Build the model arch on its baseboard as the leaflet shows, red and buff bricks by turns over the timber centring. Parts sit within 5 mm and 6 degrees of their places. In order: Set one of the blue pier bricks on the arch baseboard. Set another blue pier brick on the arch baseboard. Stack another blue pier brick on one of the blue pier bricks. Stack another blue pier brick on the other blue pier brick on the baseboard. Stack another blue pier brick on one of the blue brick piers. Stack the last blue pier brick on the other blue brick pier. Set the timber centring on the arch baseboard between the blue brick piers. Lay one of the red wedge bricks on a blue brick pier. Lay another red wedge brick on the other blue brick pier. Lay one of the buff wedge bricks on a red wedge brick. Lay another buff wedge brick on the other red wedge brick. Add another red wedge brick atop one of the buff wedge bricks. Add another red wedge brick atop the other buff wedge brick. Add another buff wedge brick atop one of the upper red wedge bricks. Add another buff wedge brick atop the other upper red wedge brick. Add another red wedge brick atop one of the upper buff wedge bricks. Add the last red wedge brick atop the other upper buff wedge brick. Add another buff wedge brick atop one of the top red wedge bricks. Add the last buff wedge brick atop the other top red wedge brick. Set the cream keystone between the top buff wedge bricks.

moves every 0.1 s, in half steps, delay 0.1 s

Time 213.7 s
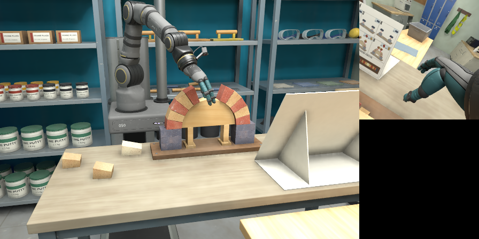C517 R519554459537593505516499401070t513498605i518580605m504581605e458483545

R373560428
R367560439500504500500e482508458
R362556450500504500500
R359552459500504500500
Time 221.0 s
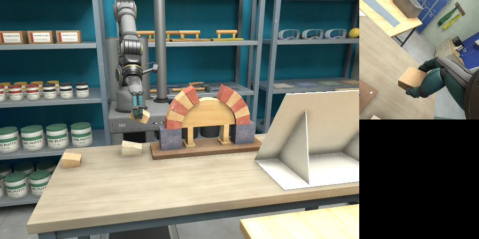C517 R471560460498600501511501401044t515510605i518566605m504567605e446481554

R601412553492498548500
R609408557493498551500
R616408561491498553500t501528493
R619414564493498551500
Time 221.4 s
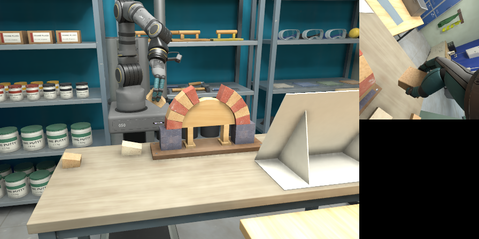C517 R484549467476597497512500401044t515510605i518567605m504567605e447481556

R623420565494498552500
R626428568494498552500
R630444572494498552500
R630468572494498552500
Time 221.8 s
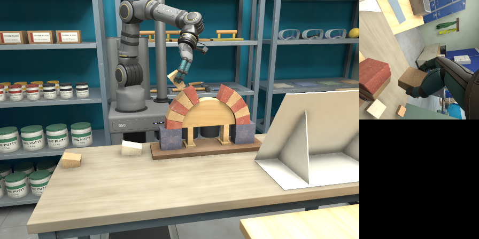C517 R501536476451587493513499401044t515510604i518566605m504567605e454481552

R619510567495498545500t500528494
R599548556497500538500
R566568538496500527500
R537568522
